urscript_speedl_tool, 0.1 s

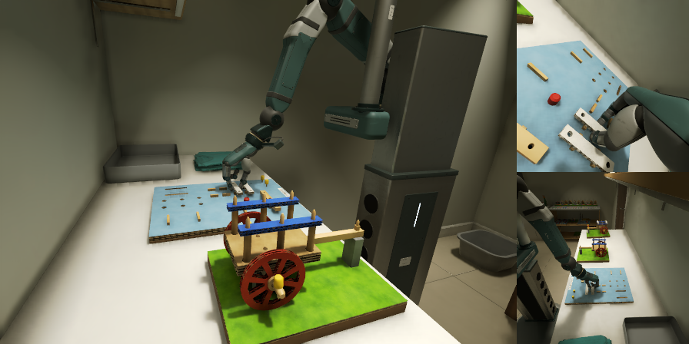R -57 288 751, 0 100 0, -95 0 -33, 4, tips 15 33 124, 16 60 126, 6 43 73. Base. Camera 326, 1 30 95, 100 -5 0

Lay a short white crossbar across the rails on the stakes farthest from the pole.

speedl(in_tool([0.000, 0.000, -0.009, 0.00, 0.00, 0.00]), a=5)
rq_move(255)
set_thumb([0.000, 0.000, 0.000])
set_index([0.000, 0.000, 0.000])
set_middle([-0.007, 0.002, -0.011])
set_base([0.000, 0.000, 0.00])
